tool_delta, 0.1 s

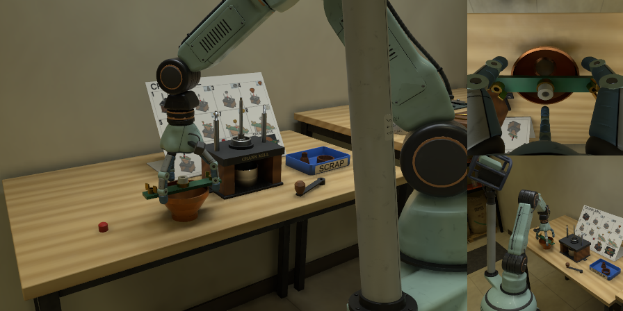R -117 356 865, -1 100 1, -100 -1 -2, 128, tips 0 -73 146, 62 36 147, -62 36 147. Base. Camera 431, 0 31 95, 100 1 0

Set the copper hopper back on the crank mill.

R500500508500500500499t500500500i500500500m501500500 B500500500
